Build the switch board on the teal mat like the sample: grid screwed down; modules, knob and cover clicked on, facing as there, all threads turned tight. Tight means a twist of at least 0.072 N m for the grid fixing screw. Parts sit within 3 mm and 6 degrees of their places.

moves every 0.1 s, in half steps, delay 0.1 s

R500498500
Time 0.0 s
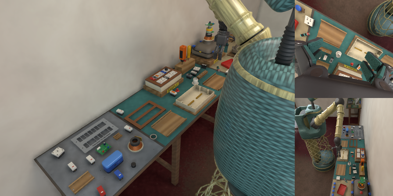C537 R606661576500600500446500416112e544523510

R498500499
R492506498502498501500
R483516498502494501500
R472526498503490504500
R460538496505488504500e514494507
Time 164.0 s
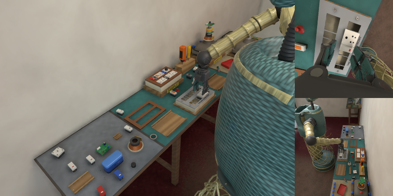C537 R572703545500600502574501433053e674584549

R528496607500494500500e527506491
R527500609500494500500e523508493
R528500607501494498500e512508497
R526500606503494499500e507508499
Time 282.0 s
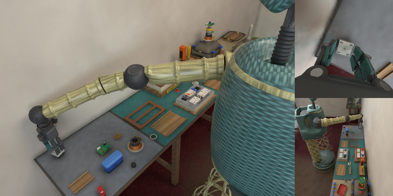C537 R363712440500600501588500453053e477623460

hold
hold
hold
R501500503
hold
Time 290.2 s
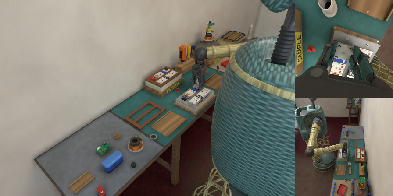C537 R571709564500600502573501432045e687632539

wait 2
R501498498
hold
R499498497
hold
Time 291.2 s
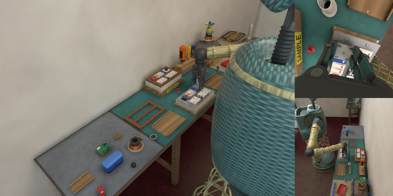C537 R571709564500600502573501432045e687632539

R498526499e499502502
R499526497e497506501
R499534497
R499536497
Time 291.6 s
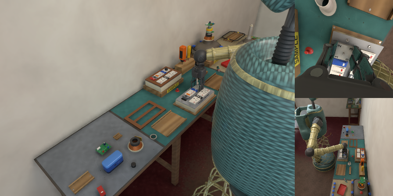C537 R571712564501600501573501432045e686632540

hold
R499526497
R499514497
R498504499
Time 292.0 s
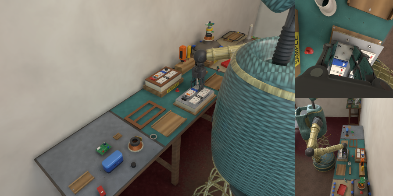C537 R571712564501600502573501432045e686632539

R498496499
R498494499
R501494498499500502500
hold
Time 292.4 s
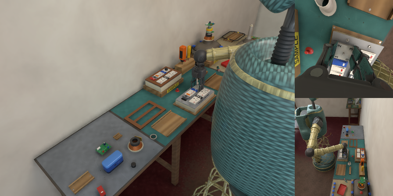C537 R571712564501600502573501432045e687632539

hold
hold
R498498499
R498498499498500499510
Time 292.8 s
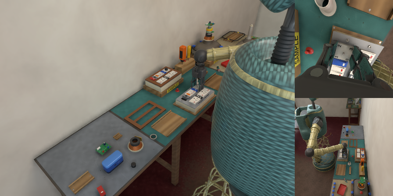C537 R572712564500600502573501432045e687632539

R499498497500500500508
R499498497499500502500
hold
R500496500
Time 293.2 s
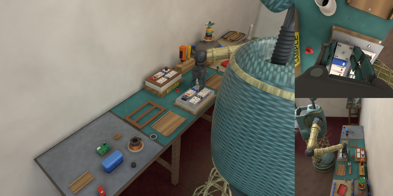C537 R572712564500600502573501432053e687632539

R497474496
R490450488
R470452461e484494515
R447468430500502500500e462486533
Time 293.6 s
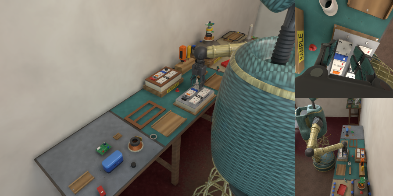C537 R570705562500600502573501431053e687632539

R435486413
R432494411500502500500
R433498410500504500500
R435500410498504499500
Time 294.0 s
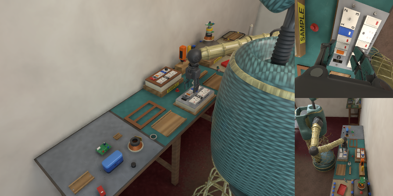C537 R556702544500600502572502430053e676625548

R435502415
R436500416497502501500
R439500419
R439500419499502502500
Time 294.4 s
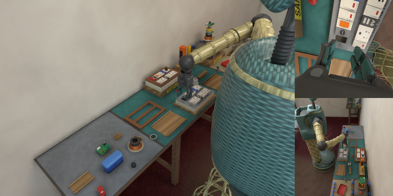C537 R542702526500600502570501429053e652608562

R437500418500504500500
R436500416
R434500412497502501500
R432500411497502501500e346462501
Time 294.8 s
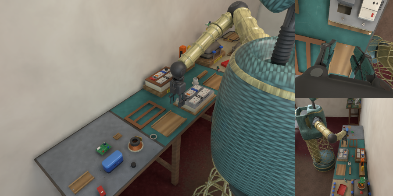C537 R528702509501600503569501427053e619592570

R432498411497502501500e350478489
R431500409497502501500e351482481
R431500409499504502500e354490471
R431500409e357492464
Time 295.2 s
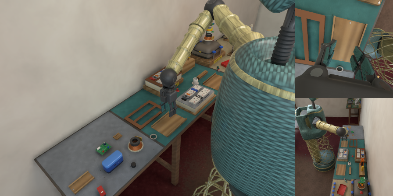C537 R513702490501600502567501426053e585585568

R431500409497502501500e365496457
R432500411497502501500e376502453
R432502411499504502500e380504449
R430500411e384504441
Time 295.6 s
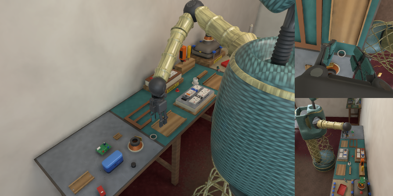C537 R498702471501600502566501424053e555584559

R431500409497502501500e394508440
R432500411497502501500e402510437
R432500411499502502500e404512431
R432500411499504502500e409512427
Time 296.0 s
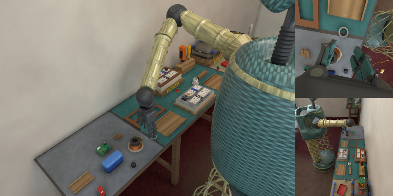C537 R483702451501600502564501423053e531585546

R434500412e419512429
R434500412500502500500e423514429
R432500411500502500500e427516427
R430500411499504502500e431516422
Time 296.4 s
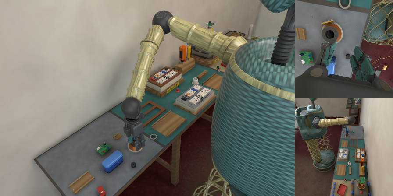C537 R468702432501600502562501422053e512587530

R432500411e437516423
R433498414499502502500e445514426
R434500412499502502500e445518420
R434502412499504502500e449518417
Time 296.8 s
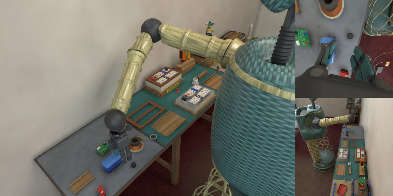C537 R453702413501600502561501420053e497591513

R432498411e453518417
R433500414499502502500e458520417
R434502412499502502500e459526411
R433510414500504500500e465526412
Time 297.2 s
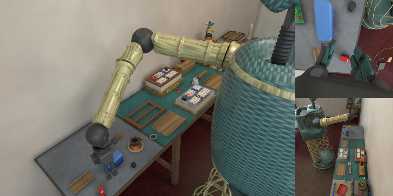C537 R438702394501600502559501419053e486595494

R444524428e471534422
R463542453
R478542476
R495532493
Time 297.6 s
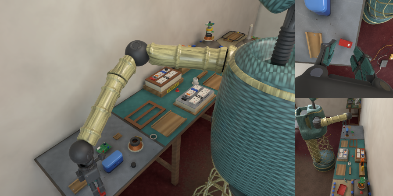C537 R428709380502600502558501418053e480602477

R500514500
R502504501499500502500
hold
R499500502
